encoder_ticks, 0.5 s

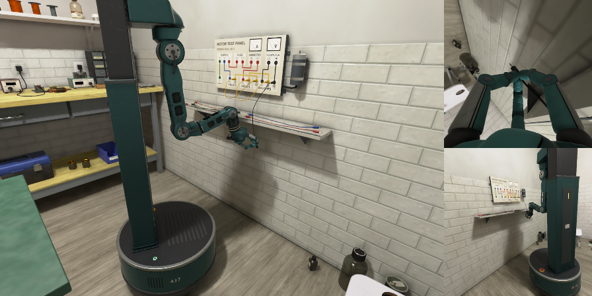R joints -4 -2 112 -4 -95 -1, 515 21 683, 83 3 -56, 55 9 83, 2, tips 0 -7 150, 9 5 152, -9 5 152. Torso joints 518. Base. Camera -40 -1054 1133, 30 88 -37, 95 -32 1
1997,2031,3325,2007,972,2036,2,0,-7,150,9,5,152,-9,5,152,518,0,0,2048

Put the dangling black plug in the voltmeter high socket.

2136,2023,3579,1990,952,1468,0,0,-7,149,3,2,149,-3,2,149,518,0,0,2048
